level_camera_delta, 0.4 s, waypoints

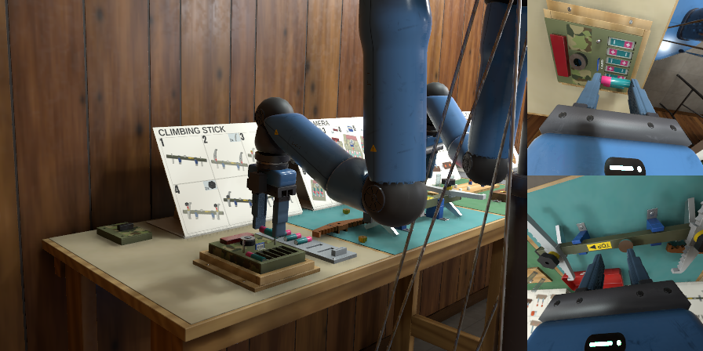R 450 262 1505, -2 98 18, -75 10 -66, 42. L 18 300 1071, -2 100 4, 66 5 -75, 50. Base. Camera 1226, 0 18 98, 100 -2 0

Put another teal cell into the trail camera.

R500500500 L501524502496498497496 B500500500
